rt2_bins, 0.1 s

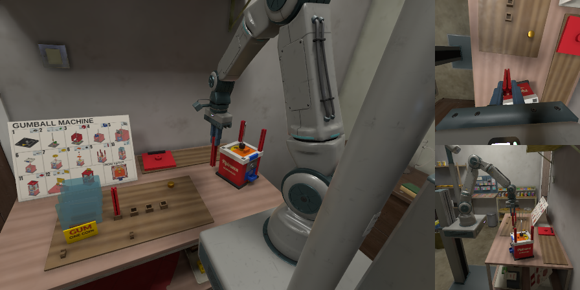R 479 32 263, 1 1 -100, 99 17 1, 16. Base. Camera -167 377 615, 78 -43 -45, -44 -89 9

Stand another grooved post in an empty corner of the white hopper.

0 128 107 133 127 128 133 255 128 128 128
